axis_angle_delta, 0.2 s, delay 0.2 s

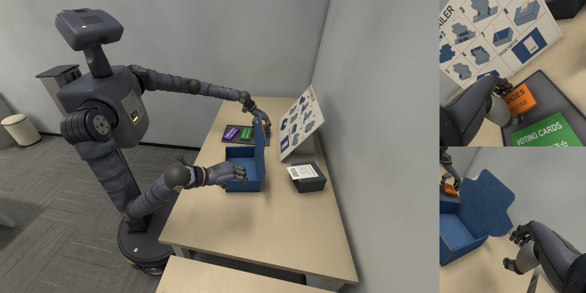R 524 -266 194, 43 19 -88, 80 37 47, 42, tips 14 18 124, 21 75 125, 4 75 125, -13 75 122, -27 77 109. L 706 278 48, 0 -1 -100, -97 23 0, 53, tips 15 -13 125, 21 -82 126, 4 -82 125, -12 -82 122, -27 -79 109. Base. Camera 513 -735 721, -5 79 -62, 100 2 -6

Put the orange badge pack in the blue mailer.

right position: 0.0 0.0 0.0; gripper: 4.1; thumb: 0.0 0.0 0.0; index: -0.1 0.1 0.0; middle: 0.0 0.0 0.0
left position: 0.0 0.1 1.6; rotation: -0.77 0.63 0.11 0.1; gripper: 3.8; thumb: 0.0 -1.1 -0.1; index: 0.0 0.7 -0.1; middle: 0.0 0.4 0.0; ring: 0.0 0.2 0.0; little: 0.0 0.0 0.0
base: 0.0 0.0 0.0
